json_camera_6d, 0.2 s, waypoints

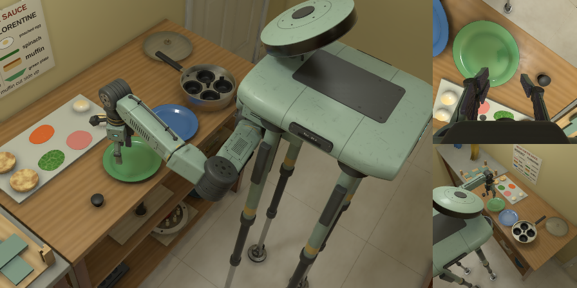R -299 22 1422, -9 65 76, -10 75 -65, 62. Base. Camera 1226, 9 -65 -75
{"arm": {"position": [-0.299, 0.022, 1.422], "rotation": [0.991, 0.134, 0.002, -0.100, 0.749, -0.655], "gripper": 0.062}, "base": [0.000, 0.000, 0.000]}

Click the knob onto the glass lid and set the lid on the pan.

{"arm": {"position": [-0.325, 0.060, 1.387], "rotation": [0.995, 0.029, 0.094, 0.040, 0.755, -0.655], "gripper": 0.062}, "base": [0.000, 0.000, 0.000]}
